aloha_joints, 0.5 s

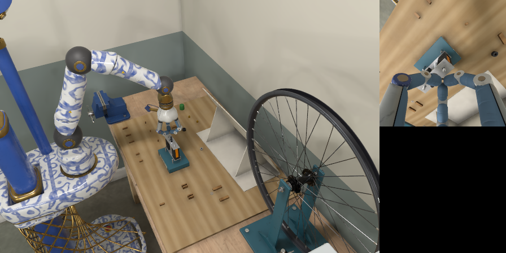R joints 6 16 -4 110 1 54 -26, 463 -69 162, 0 0 -100, 96 27 0, 6, tips 0 -11 133, 9 5 133, -10 5 133. Torso joints 582. Base. Camera 127 -1099 1140, 29 69 -66, 90 -42 -4
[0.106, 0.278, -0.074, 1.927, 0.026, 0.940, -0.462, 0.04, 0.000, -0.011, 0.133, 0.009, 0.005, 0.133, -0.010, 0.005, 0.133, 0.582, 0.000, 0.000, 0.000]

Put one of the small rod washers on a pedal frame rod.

[0.097, 0.287, -0.070, 1.950, 0.026, 0.908, -0.448, 0.00, 0.000, -0.008, 0.130, 0.004, 0.002, 0.129, -0.005, 0.003, 0.130, 0.582, 0.000, 0.000, 0.000]
